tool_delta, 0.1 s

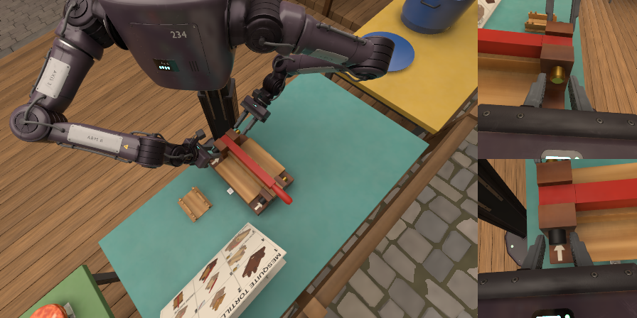R -157 759 364, 44 80 41, 68 0 -73, 36. L -51 760 462, -63 50 -59, -69 -1 73, 33. Base. Camera 880, -7 91 40, 100 8 0

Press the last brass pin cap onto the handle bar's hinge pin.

R496504473500500500500 L498496473500500500500 B500500500
